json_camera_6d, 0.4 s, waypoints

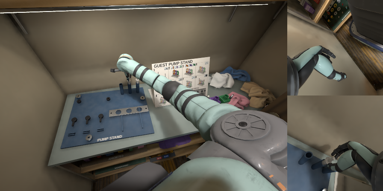R -101 -120 785, -2 67 74, 9 -74 67, 25, tips 12 21 104, 20 58 105, 5 58 105. L -302 758 481, 4 96 27, 42 23 -88, 39, tips 13 -4 104, 12 -75 105, 6 -36 62. Base. Head -31 46. Camera 1482, 2 -67 -74
{"right": {"position": [-0.101, -0.120, 0.785], "rotation": [-0.996, -0.075, 0.045, 0.086, -0.736, 0.671], "gripper": 0.025, "thumb": [0.012, 0.021, 0.104], "index": [0.020, 0.058, 0.105], "middle": [0.005, 0.058, 0.105]}, "left": {"position": [-0.302, 0.758, 0.481], "rotation": [0.908, -0.145, 0.394, 0.418, 0.230, -0.879], "gripper": 0.039, "thumb": [0.013, -0.004, 0.104], "index": [0.012, -0.075, 0.105], "middle": [0.006, -0.036, 0.062]}, "base": [0.000, 0.000, 0.000], "head": [-0.548, 0.803]}

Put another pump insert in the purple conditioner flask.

{"right": {"position": [-0.101, -0.120, 0.785], "rotation": [-0.996, -0.075, 0.045, 0.086, -0.736, 0.672], "gripper": 0.013, "thumb": [0.012, 0.025, 0.104], "index": [0.020, 0.051, 0.105], "middle": [0.005, 0.050, 0.105]}, "left": {"position": [-0.302, 0.758, 0.481], "rotation": [0.908, -0.145, 0.394, 0.418, 0.230, -0.879], "gripper": 0.039, "thumb": [0.013, -0.004, 0.104], "index": [0.012, -0.075, 0.105], "middle": [0.006, -0.036, 0.062]}, "base": [0.000, 0.000, 0.000], "head": [-0.547, 0.803]}
